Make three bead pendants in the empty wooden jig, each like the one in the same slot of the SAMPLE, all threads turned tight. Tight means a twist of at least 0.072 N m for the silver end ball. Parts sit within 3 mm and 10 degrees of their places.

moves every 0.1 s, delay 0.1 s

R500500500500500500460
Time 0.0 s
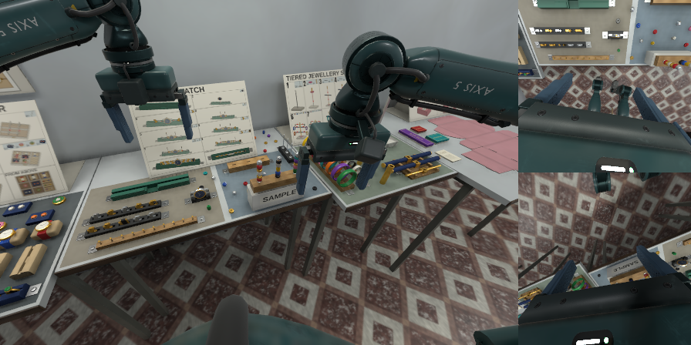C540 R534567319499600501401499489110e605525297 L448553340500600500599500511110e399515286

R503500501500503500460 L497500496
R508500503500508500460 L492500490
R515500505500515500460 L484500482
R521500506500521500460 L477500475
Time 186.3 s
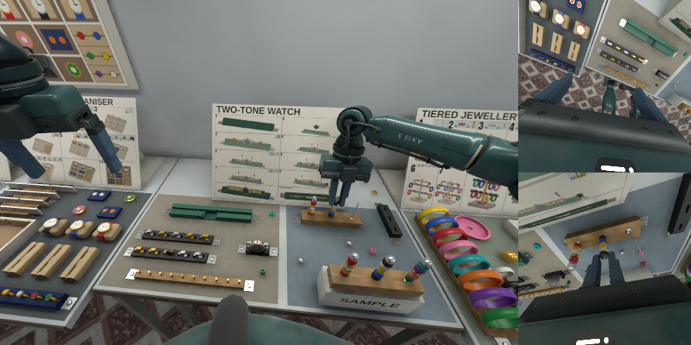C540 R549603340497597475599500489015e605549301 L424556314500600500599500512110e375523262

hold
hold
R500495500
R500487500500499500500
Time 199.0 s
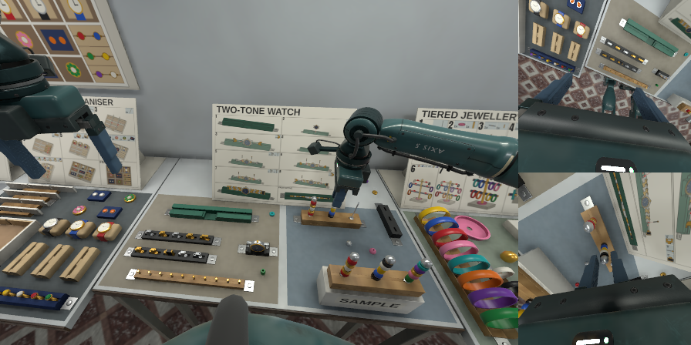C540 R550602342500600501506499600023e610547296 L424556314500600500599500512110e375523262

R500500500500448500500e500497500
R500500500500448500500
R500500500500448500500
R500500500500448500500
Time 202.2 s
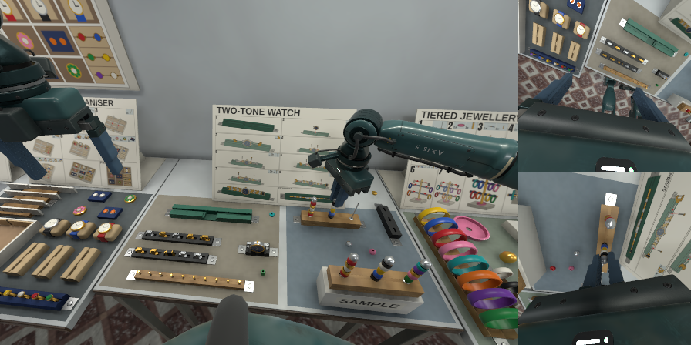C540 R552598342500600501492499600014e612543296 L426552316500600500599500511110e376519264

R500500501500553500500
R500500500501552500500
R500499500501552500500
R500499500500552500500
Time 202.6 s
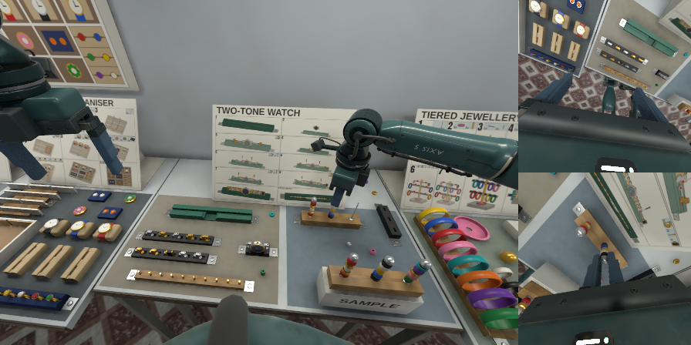C540 R552598342500600501565499576014e612543296 L426552316500600500599500511110e376519264

R500500500500552500500e499499501
R500500500500553500500
R500500500500553500500
R500500500500552500500
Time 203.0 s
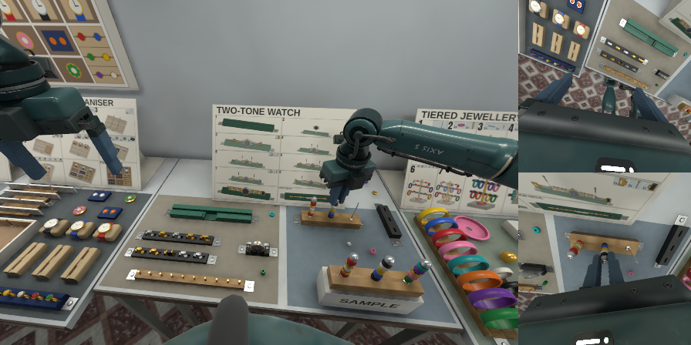C540 R550603342499600501600500507014e610548296 L424557314500600500599500512110e375524262

R500500500500552500500
R500500500500552500500e499499501
R500500500500552500500
R500500500500552500500
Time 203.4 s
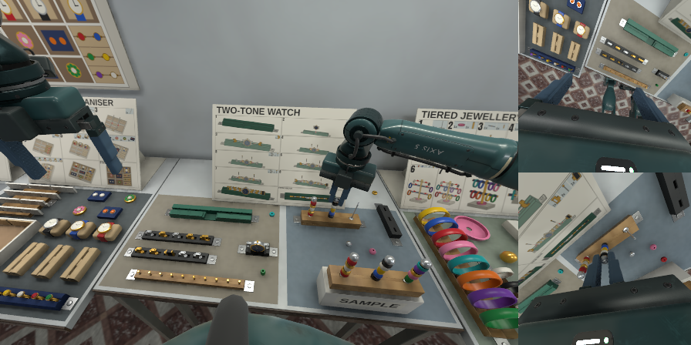C540 R550603342499600501576501435014e610548296 L424557314500600500599500512110e375524262

R500500500500553500500
R500500500500553500500
R500500500500552500500
R500500500500552500500e499499501
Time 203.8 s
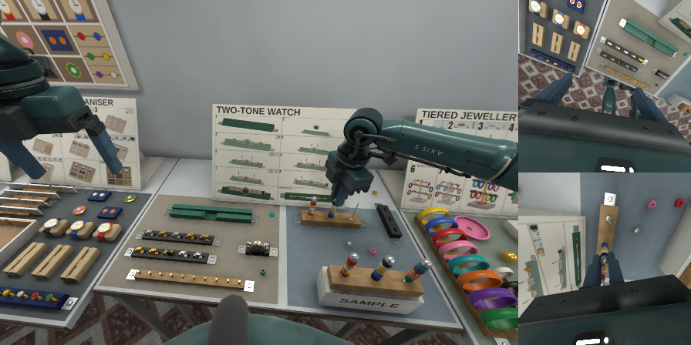C540 R550602342499600501507501400014e610549296 L424556314500600500599500512110e375524262

R500500500500549500500
R500500500500530500500
R500500500500511500500
hold
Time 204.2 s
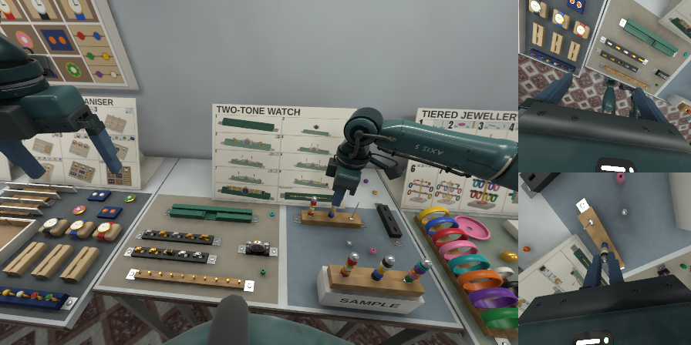C540 R550602342499600501461501408014e610548296 L424556314500600500599500512110e375523262

hold
R500500500500499500510
hold
R500500500500500500500
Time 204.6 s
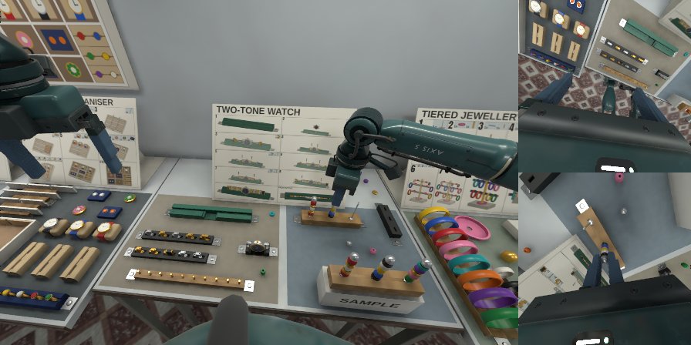C540 R550602342499600501461501408022e610548296 L424556314500600500599500512110e375523262

hold
R500500500500497500500
R500500500500478500500
R500500500500458500500
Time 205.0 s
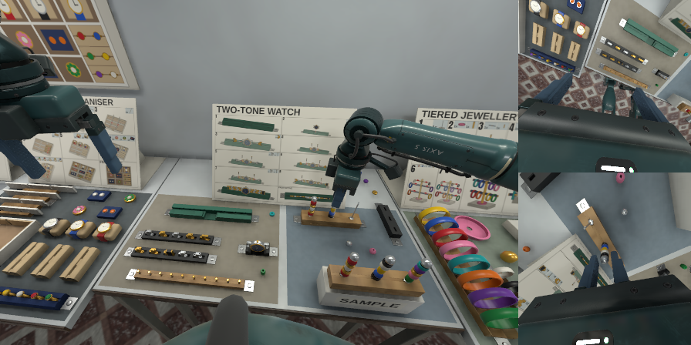C540 R550602342499600501474501403024e610549296 L424556314500600500599500512110e375523262

R500500500500449500500
R500500500500448500500e499497501
R500500500500448500500
R500499500500448500500
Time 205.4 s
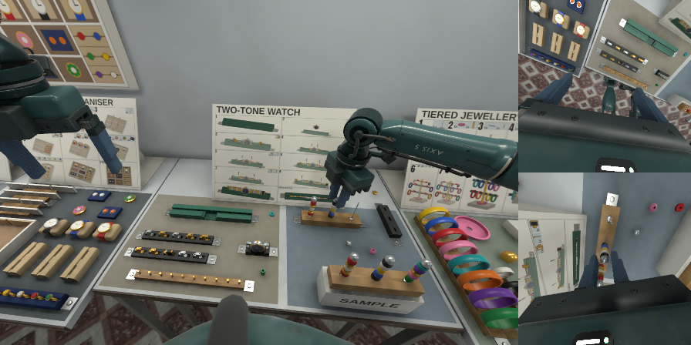C540 R550602342499600501549501413024e610548296 L424556314500600500599500512110e375523262

R500500500500448500500
R500500500500447500500
R500500500500447500500e499497501
R500500500500448500500
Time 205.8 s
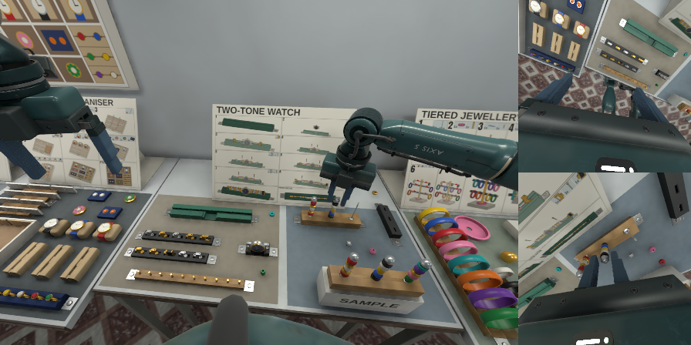C540 R550602342500600501596501474024e610548296 L424556314500600500599500512110e375523262

R500500500500448500500
R500501500500448500500
R500500500500447500500
R500500500500447500500
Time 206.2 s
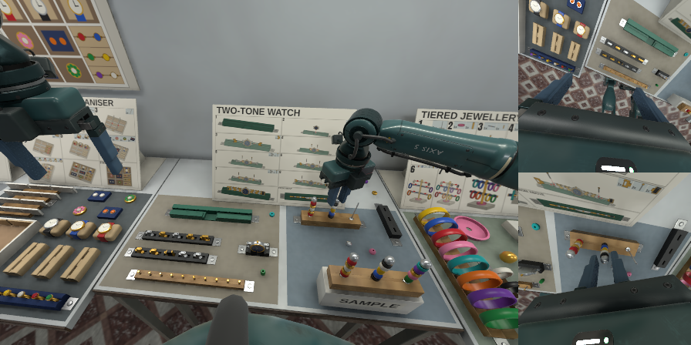C540 R550603342500600501587500550024e610548296 L424557314500600500599500512110e375524262

R500500500500448500500e502496499
R500500500500448500500
R500499500500448500500
R500499500500448500500
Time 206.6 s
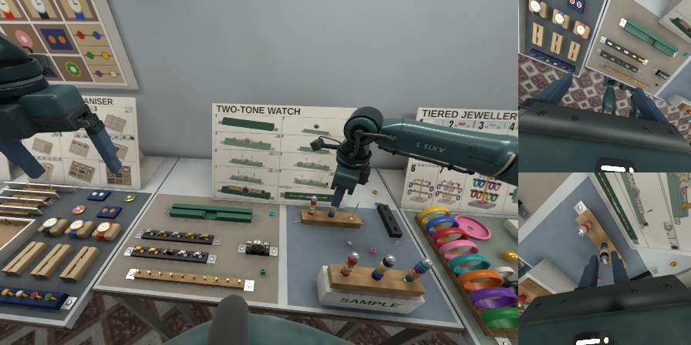C540 R550602342500600501526499597024e610546296 L424556314500600500599500512110e375523262

R500500500500447500500
R500501500500447500500
R500501500500448500500
R500500500500448500500e499496501
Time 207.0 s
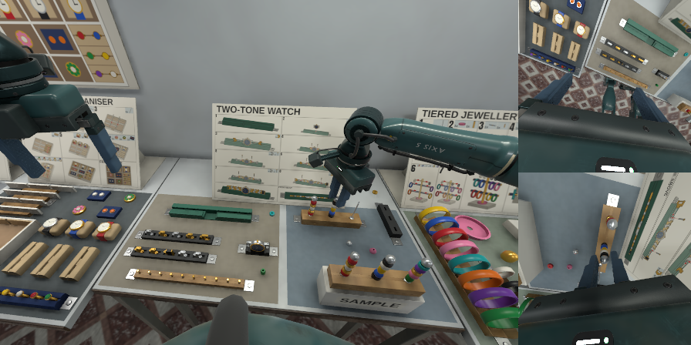C540 R550602342499600501449498586024e610547296 L424556314500600500599500512110e375523262

R500500500500448500500
R500500500500448500500
R500500500500447500500
R500499500500447500500
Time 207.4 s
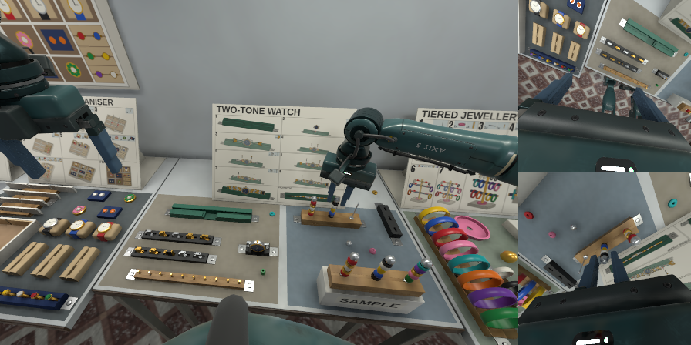C540 R550602342499600501403499524024e611546296 L424556314500600500599500512110e375523262

R500500500500448500500
R500500500500448500500
R500500500500448500500e498496502
R500500500500451500500
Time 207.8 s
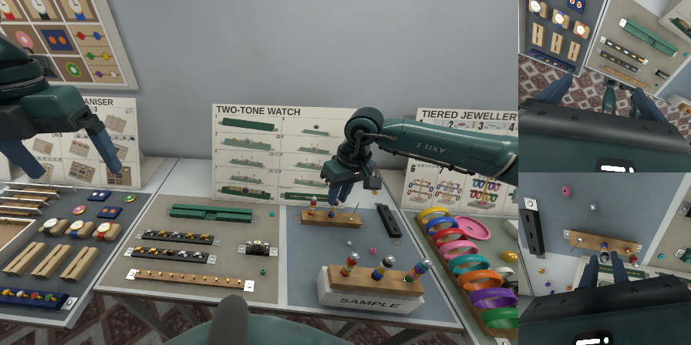C540 R550602342499600501414499449024e611546296 L424556314500600500599500512110e375524262

R500500500500469500500
hold
hold
R500500500500500500477
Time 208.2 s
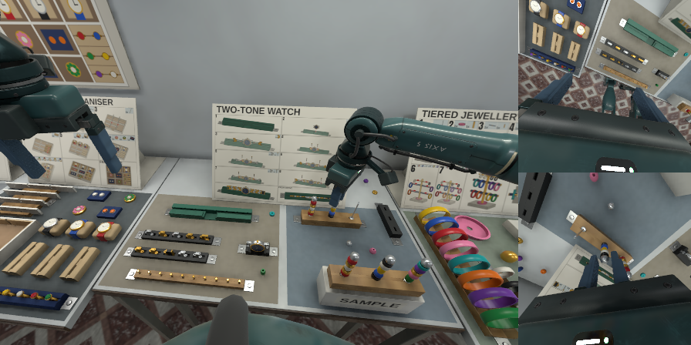C540 R550602342499600501432500427024e610545296 L424556314500600500599500512110e375523262

hold
hold
hold
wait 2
R500500500500504499500
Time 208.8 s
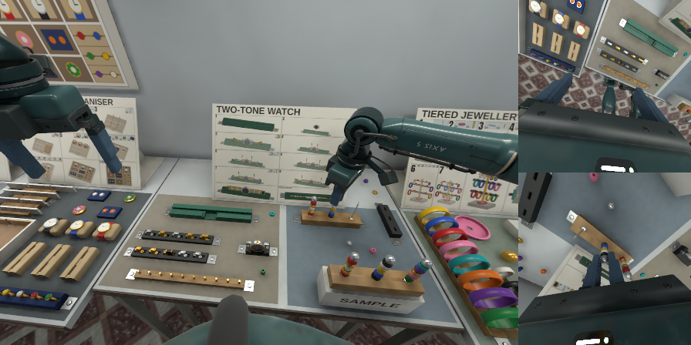C540 R550602342499600501432500427014e611545296 L424556314500600500599500512110e375523262

R500500500500522499500
R500500500500541500500
R500500500500550500500
R500500500500552500500
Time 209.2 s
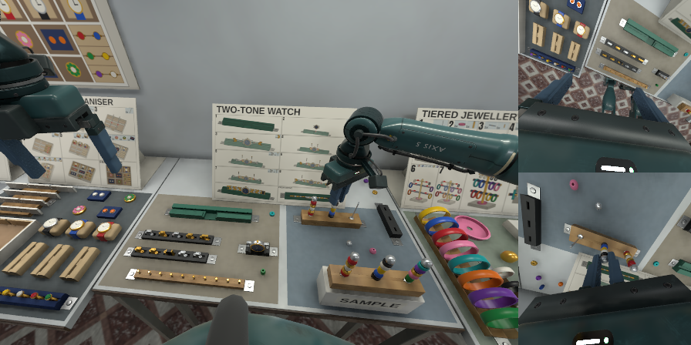C540 R550602342499600501404500471014e610546296 L424556314500600500599500512110e375523262

R500500500500552500500
R500500500500553500500e500498500
R500500500500553500500
R500500500500552500500
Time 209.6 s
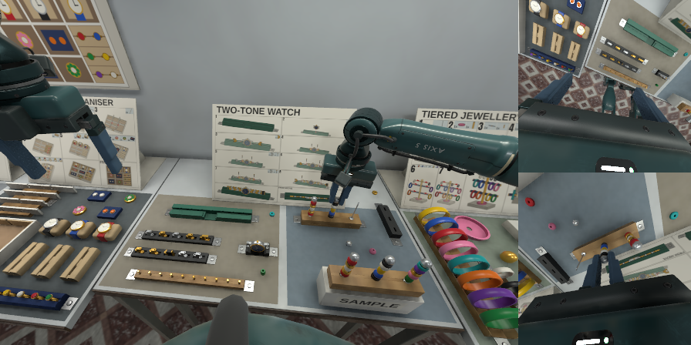C540 R550602342499600501412499547014e610546296 L424556314500600500599500512110e375523262

R500500500500552500500
R500500500500552500500
R500500500500552500500
R500500500500552500500e502498499
